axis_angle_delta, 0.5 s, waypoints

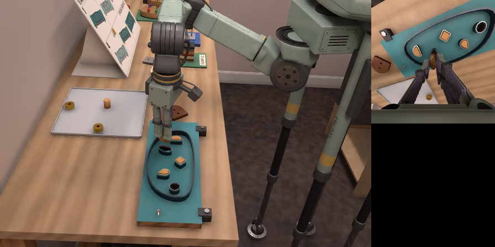R 628 187 91, 0 0 -100, 52 86 0, 15. Base. Camera 740 936 687, -17 -78 -60, -98 17 6

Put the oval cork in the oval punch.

position: -0.1 0.5 -1.2; rotation: -0.16 -0.08 0.98 0.6; gripper: 0.8
base: 0.0 0.0 0.0
